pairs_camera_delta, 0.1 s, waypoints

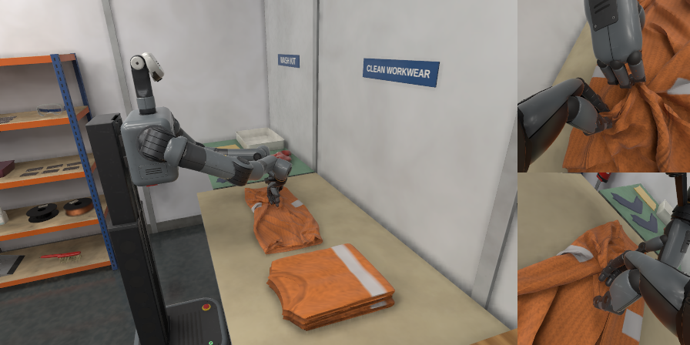R 82 152 1593, 13 96 23, -38 -17 91, 30, tips 17 24 124, 26 70 124, 6 70 125, -15 70 121. L 85 102 1708, -10 89 44, -89 -27 35, 0, tips 16 -34 125, 24 -51 125, 6 -49 125, -13 -48 121. Base. Camera 791, -6 -92 -38

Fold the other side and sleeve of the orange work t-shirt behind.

R: position x=+15 y=+0 z=-16 rotation rx=+0.1 ry=+0.0 rz=+0.2 grip=+1 thumb thumb_x=+0 thumb_y=+0 thumb_z=+0 index index_x=+0 index_y=+0 index_z=+0 middle middle_x=+0 middle_y=+0 middle_z=+0 ring ring_x=+0 ring_y=+0 ring_z=+0 | L: position x=+0 y=+0 z=+0 rotation rx=+0.1 ry=-0.4 rz=-0.3 grip=+1 thumb thumb_x=+1 thumb_y=-15 thumb_z=-5 index index_x=-1 index_y=+9 index_z=-4 middle middle_x=+0 middle_y=+4 middle_z=-2 ring ring_x=+0 ring_y=-1 ring_z=+0 | base forward=+0 left=+0 turn_left=+0.0
